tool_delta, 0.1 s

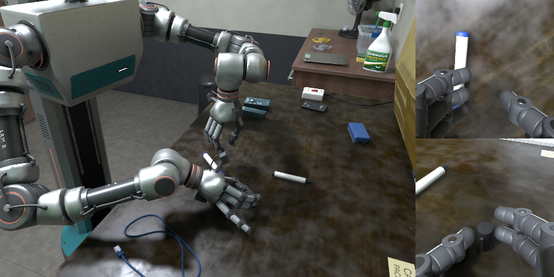R 113 563 635, 91 42 0, 4 -9 -99, 21, tips 0 -20 145, 23 19 146, 0 18 146, -23 102 129. L 56 509 824, -2 100 2, 88 0 48, 31, tips 0 25 145, 23 -23 146, 0 -24 146, -23 -24 147. Base. Camera 1340, 0 52 86, 100 -1 0

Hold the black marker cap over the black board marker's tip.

R500500500500500500492t500505500i500496500m500496500r500500500 L458533488500499474501t500500500i500500500m500500500r500500500 B500500500
